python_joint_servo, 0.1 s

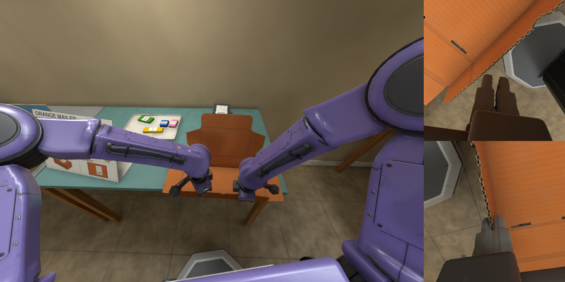R joints 150 4 20 137 -48 -22 -7, 352 -160 61, 8 -2 -100, 98 -19 9, 3. L joints 123 14 58 115 -47 -68 38, 368 6 104, -1 0 -100, -91 -41 1, 7. Torso joints 681. Base. Camera 130 -9 637, 68 -8 -72, -12 -99 0
right.servo_j([2.625, 0.066, 0.344, 2.391, -0.845, -0.377, -0.115])
right.gripper.move(0.003)
left.servo_j([2.148, 0.246, 1.010, 2.015, -0.829, -1.195, 0.660])
left.gripper.move(0.007)
torso.move(0.681)
base.move(0.000, 0.000, 0.000)

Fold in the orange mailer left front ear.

right.servo_j([2.620, 0.074, 0.344, 2.388, -0.842, -0.382, -0.119])
right.gripper.move(0.000)
left.servo_j([2.236, 0.294, 0.918, 2.066, -0.752, -1.147, 0.908])
left.gripper.move(0.009)
